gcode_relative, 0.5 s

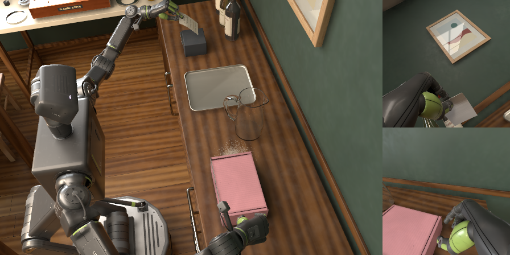R 570 -307 155, 4 61 -79, 100 0 5, 17, tips 15 24 124, 15 69 125, 7 44 74, -10 41 66, -21 39 59. L 471 657 223, 85 -20 -48, -47 12 -88, 0, tips 16 -40 124, 17 -51 125, 6 -44 66, -10 -41 59, -22 -40 54. Base. Camera 384 -753 1243, 4 60 -80, 99 -14 -6

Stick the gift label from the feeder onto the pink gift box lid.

T1 G91 G1 X0.0 Y0.0 Z0.0 A0.0 B0.0 C0.0 S17.6
T2 G91 G1 X22.8 Y-94.5 Z49.7 A1.7 B4.6 C-5.8 S0.0
